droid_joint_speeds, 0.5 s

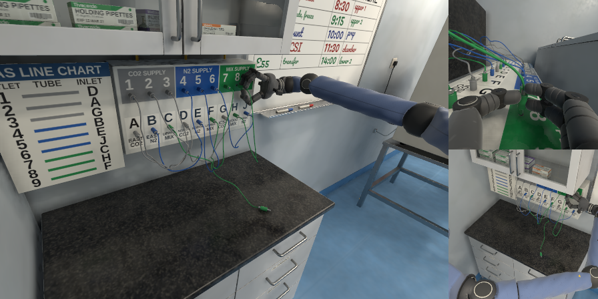R joints 84 58 -77 67 -19 67 71, 977 -406 428, 24 97 1, -8 1 100, 5, tips 0 -15 157, 15 11 161, -15 14 161. Torso joints 685. Base. Camera 367 320 644, 60 -64 -47, -70 -71 7

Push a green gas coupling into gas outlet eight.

[0.01, -0.03, -0.01, -0.05, -0.01, 0.01, -0.01, 1.00, 0.000, 0.000, 0.000, 0.000, 0.000, 0.000, 0.000, 0.000, 0.000, 0.000, 0.000, 0.000, 0.000]
